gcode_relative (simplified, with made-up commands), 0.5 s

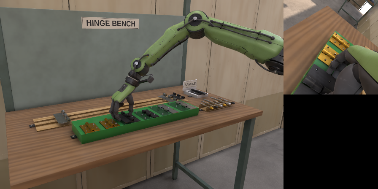R 558 -487 57, -9 -4 -99, 98 19 -10, 41, tips 15 19 125, 24 75 125, 7 75 125, -10 43 56. Base. Camera 822 378 431, -35 -89 -29, -93 36 2

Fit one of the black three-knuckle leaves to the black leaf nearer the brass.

G91 G1 X0.0 Y0.0 Z0.0 A0.1 B0.4 C0.0 S46.7
M100 (thumb) -0.7 -14.9 2.0
M100 (index) 0.4 8.8 0.7
M100 (middle) 0.4 7.8 1.2
